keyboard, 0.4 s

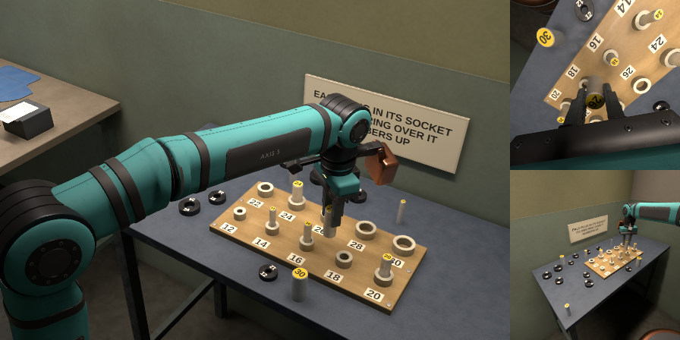R 158 712 844, 0 100 0, -33 0 94, 27. Camera 830, 0 58 82, 100 0 0

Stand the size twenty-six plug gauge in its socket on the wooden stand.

> d14 f16 w79 e1 x5
